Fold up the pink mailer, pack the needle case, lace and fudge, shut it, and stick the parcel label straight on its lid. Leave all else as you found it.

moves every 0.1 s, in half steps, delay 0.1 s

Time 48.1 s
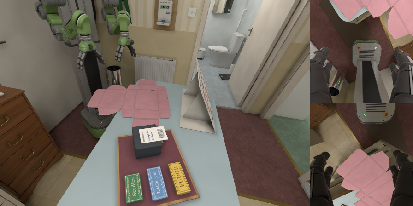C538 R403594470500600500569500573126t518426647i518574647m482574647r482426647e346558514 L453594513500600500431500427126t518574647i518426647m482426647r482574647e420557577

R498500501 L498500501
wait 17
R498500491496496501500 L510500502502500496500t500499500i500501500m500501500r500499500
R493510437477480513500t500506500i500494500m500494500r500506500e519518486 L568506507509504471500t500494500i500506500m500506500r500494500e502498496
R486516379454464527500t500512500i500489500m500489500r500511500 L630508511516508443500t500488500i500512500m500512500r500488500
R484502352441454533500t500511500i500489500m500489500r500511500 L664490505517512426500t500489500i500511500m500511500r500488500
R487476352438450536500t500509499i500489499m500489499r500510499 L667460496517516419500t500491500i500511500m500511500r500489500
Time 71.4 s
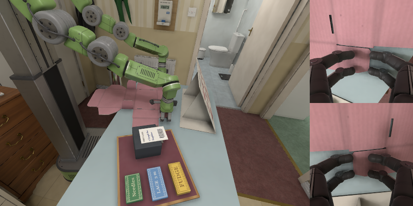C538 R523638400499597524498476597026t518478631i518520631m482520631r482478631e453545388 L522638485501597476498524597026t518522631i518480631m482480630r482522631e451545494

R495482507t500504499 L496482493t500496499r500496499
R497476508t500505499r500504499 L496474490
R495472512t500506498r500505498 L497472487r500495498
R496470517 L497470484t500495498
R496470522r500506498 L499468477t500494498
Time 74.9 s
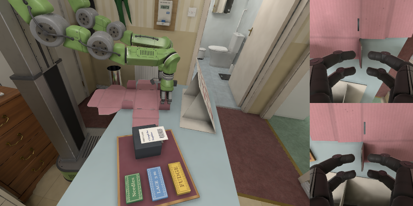C538 R523620412500600500498500600022t518481631i518519631m482519631r482481630e447542400 L522620472500600500499500600021t518519630i518482630m482481631r482518630e446543482

hold
R498512501i500499500m500499500 L497510500t500499500i500501500m500501500r500499500
R497532503t500504498i500493497m500493497r500506498 L497532497t500496499i500505498m500506498r500495498
R495550507t500502500i500498500m500498500r500502500 L496552495t500497500i500502500m500502500r500498500
R495556507t500503498i500496498m500496498r500504498 L498556494500498500500t500497499i500504499m500504499r500496499
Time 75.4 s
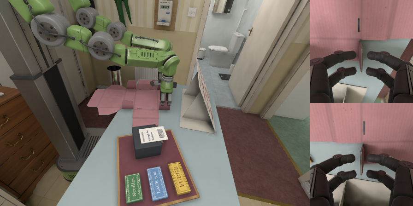C538 R523624412500600500498500600017t518483630i518516630m482516630r482483630e448543400 L522624472500600500499500600016t518517630i518484629m482484630r482516629e446544482

R497544505t500507496i500490495m500490495r500510495 L496544495t500494497i500509496m500508496r500492496
R498522501t500499500i500499500m500499500r500501500 Lt500501500i500501500m500501500r500499500
Rt500503500i500494499m500494499r500505499 Lt500502502i500497502m500498502r500502502
Rt500497503i500506504m500506504r500495504 L496496498i500495503m500495503
R494496500t500503502i500498503m500498503r500502503 Lt500496501i500503502m500503502r500497502
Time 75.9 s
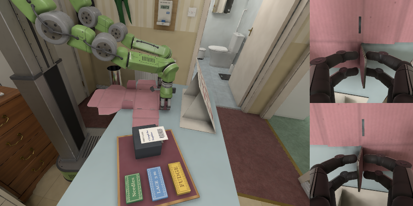C538 R523632413500600500498500600008t518486629i518510628m482510628r482489628e450544401 L522632471500600500498500600013t518515630i518486630m482486630r482514630e448545481

Rt500504501i500498502m500498502r500502502 L497498500t500494500m500505500
Rt500506500r500504500 Lt500494500i500505500r500495500
Rt500505500i500495500m500495500r500505500 Lt500495500i500505500m500506500r500495500
Rt500504500i500495500m500495500r500505500 Lt500496500i500505500m500505500r500495500
Rt500499500i500499500m500499500r500501500 Lt500499500i500505500m500505500r500495500
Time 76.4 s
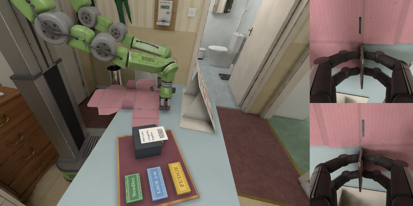C538 R523632413500600500498500600000t518492631i518508631m482508631r482491631e450544401 L522632471500600500498500600001t518508631i518491631m482491631r482509631e448545481

Rt500504496i500492494m500492494r500508494 Lt500498498i500505497m500505497r500496497
Rt500510492i500485488m500485488r500515488 Lt500493494i500512491m500512491r500488491
Rt500514490i500480484m500480484r500521484 Lt500487490i500519485m500519485r500481485
Rt500512492i500480486m500481486r500520486 Lt500487490i500519484m500520484r500480484
Lt500488491i500519485m500520485r500480485
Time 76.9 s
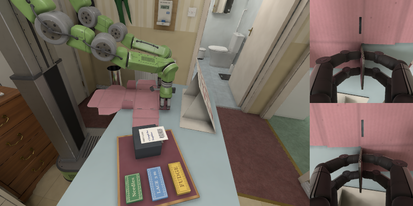C538 R523632414500600500498500600000t518493629i518507630m482507630r482492629e450544401 L522632471500600500498500600000t518507630i518493630m482493630r482507630e448545481

Rm500480486
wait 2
B500503496
B500511486
B500523471
B500536456
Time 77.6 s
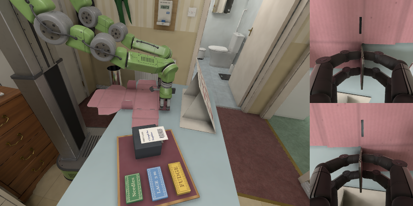C538 R522632411500600501502499600000t518493629i518507630m482507630r482493630e448544402 L523632468500600500501500600000t518507630i518493630m482493630r482507630e450545483

R497498505497500500500 B501547444
B502554434
B502559428
B502561425
B503560426
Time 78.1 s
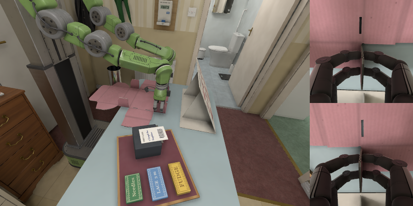C538 R514632406500600500522500598000t518493629i518507630m482507630r482493630e442544410 L527632462500600499522501598000t518507630i518493630m482493630r482507630e457545489

B503556430
B502550438
B501541450
B500530464
B500517479
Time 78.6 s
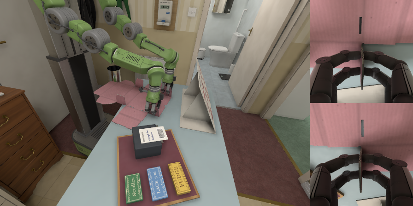C538 R505632401500600500544500590000t518493629i518507630m482507630r482493630e435544422 L531632453500600499544501590000t518507630i518493630m482493630r482507630e470545495

hold
hold
R493498495
hold
hold
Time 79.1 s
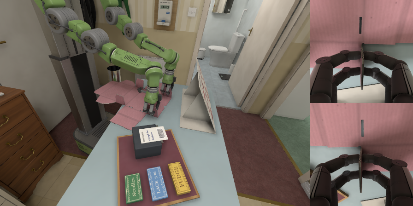C538 R504632400500600500545500589000t518493629i518507630m482507630r482493630e434544423 L530632451500600500545500589000t518507630i518493630m482493630r482507630e470545495

hold
R498496504t500506496i500488493m500488493r500512493 L498498504t500494496i500512492m500512492r500488493
R498498501500500500500t500501500i500498500m500498500r500502500 Lt500499500i500502500m500502500r500498500
R496498498t500499500i500501500m500501500r500499500 Lt500501500i500499500m500499500r500501500
Rt500498500i500502500m500502500r500498500 Lt500502500i500498500m500498500r500502500
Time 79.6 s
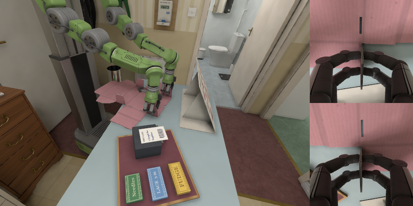C538 R504632401500600500545500589000t518492630i518507631m482507631r482492630e434544423 L530632452500600500545500589000t518508630i518493631m482493631r482508631e470545495

Rt500498499i500502499m500502499r500498499 Lt500502499i500498499m500498499r500502499
Rt500497499i500502499m500502499r500498499 Lt500503499i500498499m500498499r500502499
Rt500496500i500505500m500505500r500496500 Lt500505500i500495500m500495500r500504500
Lt500503501
Rt500498501r500497501 Lt500502501r500503501
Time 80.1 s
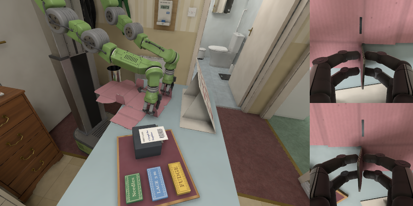C538 R504632400500600500545500589008t518488630i518512630m482512630r482488630e434544423 L530632452500600500545500589008t518513630i518489630m482488630r482512630e470545495

hold
R497488500t500495500i500504500m500504500r500495500 L500488503t500504500i500495500m500496500r500505500
R497468497t500494500i500506500m500506500r500493500 L502468506t500506500i500494500m500494500r500507500
R498442491502500499500 L504444510497500500500
R494418490506500498500 L503420516494500502500i500497500
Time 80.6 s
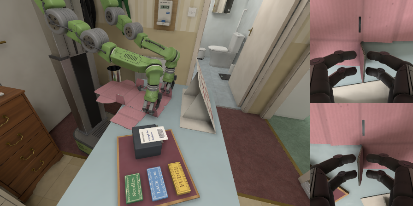C538 R504628400500600500545500589020t518482630i518518630m482518630r482482630e433544423 L531628452500600500545500589020t518518630i518482630m482482630r482518631e470544496

R479418476509500495500r500499500 L506420534491500505500
R458446452510500496500 L513446563490500506500m500499500
R436484439510500496500 L509484586491500508500
R421510447512500495500 L494512596491500508500
R409526460512500495500 L480526598490500506500
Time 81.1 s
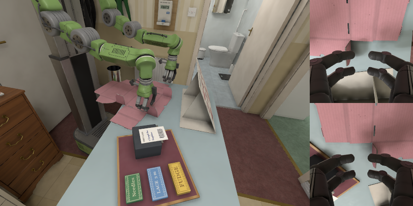C538 R495615390505600508545491589023t518480630i518520631m482520630r482480630e425543420 L533615466496600491545509589024t518520630i518480631m482480631r482520631e467544505

R404530467510500496500 L468532597491500505500
R404534473510500496500 L466534594491500505500
R408542474510500496500 L466542589491500505500
R419558478510500496500 L468556576490500506500
R436574485509500495500 L472576559491500505500
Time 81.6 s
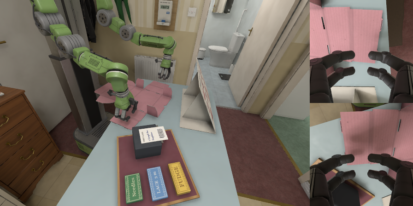C538 R472624382509598517544481588023t518480630i518520631m482520630r482480630e407551419 L525625489492598482544519588023t518520630i518480631m482480631r482520631e458552519

R455570491507500496500 L480570541493500504500
R478538496 L490540519
L497510505
R497500503
hold
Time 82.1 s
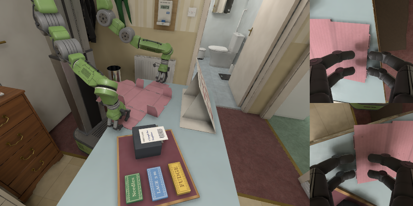C538 R464635380511597522544476587023t518480630i518520631m482520630r482480630e402556418 L522636496489597478544525587024t518520630i518480631m482480631r482520631e455556524

hold
R498504501 L500504500
R498512501 L502510499
R498516501 L502514499
R498514501 L502512499500502500500
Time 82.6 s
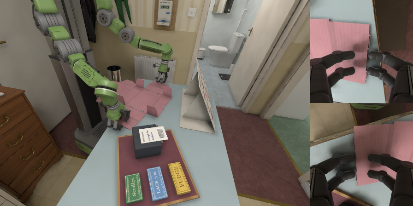C538 R464637381511597521544476587023t518480630i518520631m482520630r482480630e403556418 L522637496489597478543524587024t518520630i518480631m482480631r482520631e456557523

R498508501 L500508500
L497504500
R500502506t500499501 L493502495
R504502510 L492502491t500501501
R505502512r500499501 L492502488
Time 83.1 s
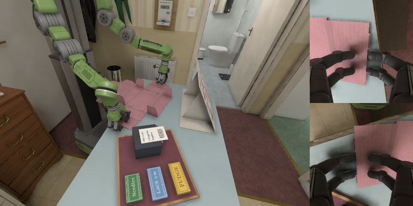C538 R464638381511597521544477587024t518480630i518520631m482520630r482480630e403556418 L522638495489597478544524586023t518519630i518480631m482480631r482520630e456557523

R503502513 L492502491
Lr500500501
Rr500501500
L495504497
Rt500502500r500502499
R501502507r500503499 L495502497t500498500r500498500
R501500507t500503500 L495500497
R501494507 L495494497t500497500r500497500
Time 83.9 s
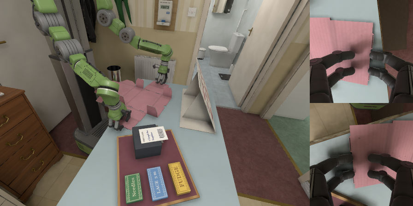C538 R465638382511597521544477587026t518478631i518520631m482520630r482478631e403556419 L522638494489597479544524586026t518522631i518480631m482480631r482522631e456557523

R501486507t500504500r500504499 L495488497
R501480510t500505499r500505499 L495480494t500495499r500496499
R501480510 L495478494t500495498r500495498
R498494504t500506498r500506498 L496494498t500494497
R496514498t500506497r500507497 L498514504500500500500t500493497r500494497
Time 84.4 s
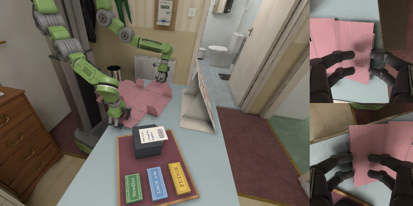C538 R465634382511597521544477587026t518477632i518520631m482520630r482478632e402556419 L522634494489597479544524586027t518523632i518480631m482480631r482523632e455556523

R495522494495500504500t500506497 L502524509506500498500r500494497
R495520491490500506500 L505520512512500495500r500495498
R496510493490500504500 L502510509509498495500t500497498
Rt500499500r500499500 Lt500501500r500502501
Rt500497501r500497501 L498498501502500499500t500503501r500503501
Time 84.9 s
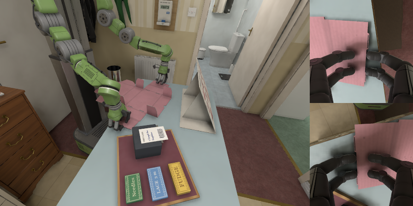C538 R464639380508598516544482588020t518484629i518520631m482520630r482484629e403557419 L523639496492598484544518588020t518516629i518480631m482480631r482516629e455557522

Rr500496501
Rt500498501 Lt500502501r500502501
L497500500
R501500504 L496500495
R502498511t500499500 L493500492
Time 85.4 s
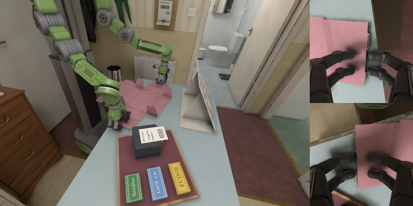C538 R464639380508598516544482588023t518481630i518520631m482520630r482480630e403557420 L523639496492598485545517588023t518519631i518480631m482480631r482519630e455557522

R502498514498502501500 L491500489t500501500
R503500513 L491500489
R502500509
Rr500502500 L495500497500500500500
R501494507496500501500t500503500 L493494495504500499500t500498499
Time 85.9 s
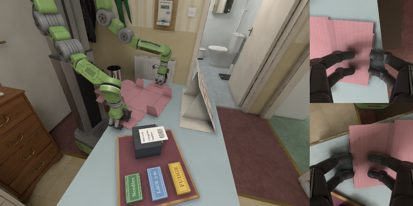C538 R465638382507599515545483588026t518478631i518520631m482520630r482478631e403557421 L522638494492599485545517588026t518522631i518480631m482480631r482522631e454557522

R502486509491500505500t500503499r500504499 L492486494510500496500t500497499r500497499
R502476511484500509500t500504499 L493478492516500491500
R503470513481500509500t500505498r500505498 L494472490518500490500t500495498r500495498
R507464517485500508500t500506498r500506498 L490464485516500491500
R509462519490500506500 L488460481510500494500t500494498r500494498
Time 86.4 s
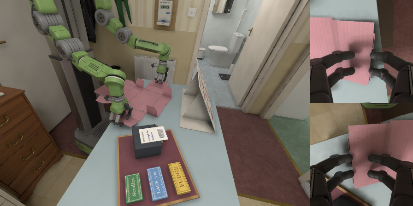C538 R465633383502600503546496589027t518477632i518520631m482520630r482477632e402556424 L521634493498600496546504589027t518523632i518480631m482480631r482523631e451557520

R506474516t500507497r500507498 L491472487506500498500t500496498i500501499m500501499r500496498
R502490509 Lt500496498i500504498m500504498r500495497
L496500495t500495498i500506497m500507497r500494497
R501500504r500504499 Lt500496498i500505498
Lt500497499m500503499r500495499
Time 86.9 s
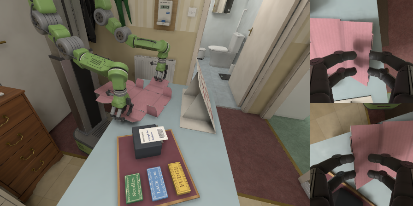C538 R466629385500600500546500589023t518481630i518520631m482520630r482481630e402555426 L520629491500600500546500589020t518520630i518485628m482485628r482520630e449556519

Lt500498500i500500501m500499501r500497500
Rr500503500 Lt500499500i500498501r500498500
R504492510r500502500 L494492490m500497501r500499500
R510476523 L490474480t500499500i500497501m500497501r500499500
R516464534502500499500t500503499 L484462469497500500500t500499500m500497501r500499500
